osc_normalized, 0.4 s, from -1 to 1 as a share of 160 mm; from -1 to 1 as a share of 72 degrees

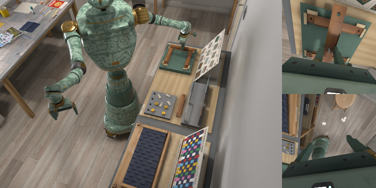R 575 -360 403, 0 1 -100, 0 -100 -1, 110. L -13 599 154, 1 -1 -100, 83 -56 1, 29. Base. Camera 1413 -76 1510, -61 12 -79, 26 96 -6

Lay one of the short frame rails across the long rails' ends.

[-0.002, 0.000, 0.001, 0.000, 0.000, 0.000, -1.00, -0.469, 0.152, -0.257, 0.000, 0.000, 0.000, 0.63, 0.000, 0.000, 0.000]
